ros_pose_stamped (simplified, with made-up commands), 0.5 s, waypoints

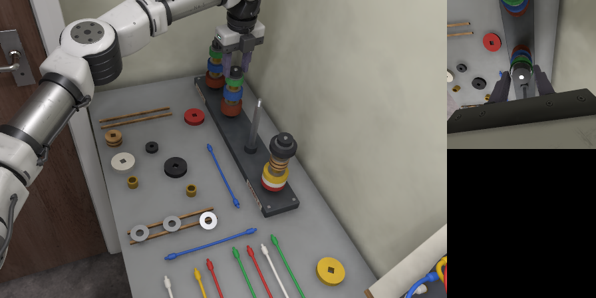R 930 55 980, 1 0 -100, 92 -40 1, 44. Base. Camera 250 -369 1555, 57 36 -74, 61 -79 8
pose: {position: {x: 0.9296, y: 0.0552, z: 0.9800}, orientation: {x: 0.836, y: 0.549, z: 0.002, w: 0.002}}
gripper: {position: 0.0436}
base: {forward: 0.0000, left: 0.0000, turn_left: 0.000}

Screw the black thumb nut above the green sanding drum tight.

pose: {position: {x: 0.9297, y: 0.0547, z: 0.9794}, orientation: {x: 0.471, y: 0.882, z: 0.000, w: 0.003}}
